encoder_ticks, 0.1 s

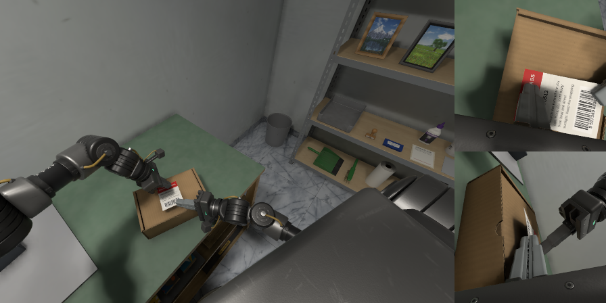R joints -5 17 -24 106 -22 -9 -66, 473 -51 900, 68 72 -15, 22 0 97, 0. L joints 72 6 -87 64 -62 -1 51, 570 -34 898, -1 -43 -90, -100 4 0, 0. Torso joints 825. Base. Head -30 48. Camera 119 -38 1519, 58 -33 -74, -50 -87 0
1995,2240,1778,3259,1793,1951,1298,0,2866,2115,1055,2776,1340,2034,2632,0,825,0,0,2048,1708,2593

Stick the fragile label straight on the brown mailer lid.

1996,2241,1778,3258,1793,1951,1299,9,2862,2112,1052,2768,1345,2035,2625,0,825,0,0,2048,1709,2593
